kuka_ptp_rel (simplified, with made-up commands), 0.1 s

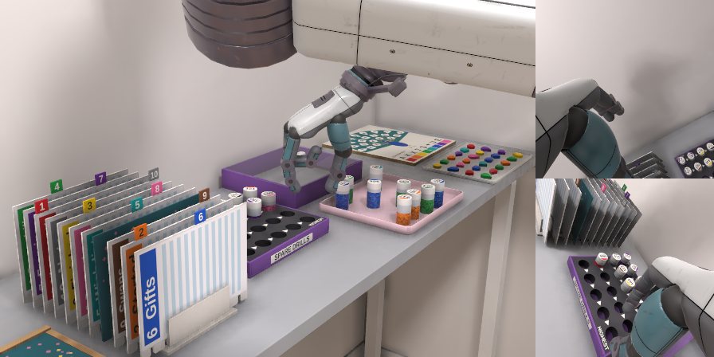R joints 104 51 -85 104 70 -50 17, 767 -141 899, 1 0 -100, 77 64 1, 24, tips 22 27 153, 23 89 155, 8 54 93. L joints 122 24 -55 85 58 -105 47, 831 66 1325, 0 0 -100, -100 0 0, 119, tips 22 14 152, 30 -130 154, 6 -130 154. Torso joints 429. Camera 145 890 1325, 54 -78 -33, -82 -57 0

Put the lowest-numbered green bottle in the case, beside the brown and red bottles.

R: PTP_REL {A1 -0.55, A2 2.48, A3 0.29, A4 0.98, A5 0.96, A6 0.43, A7 -1.57}
R: GRIP(24.5)
L: PTP_REL {A1 -0.15, A2 0.06, A3 -0.02, A4 0.09, A5 -0.01, A6 0.05, A7 0.04}
SET_torso({t1 0.9})
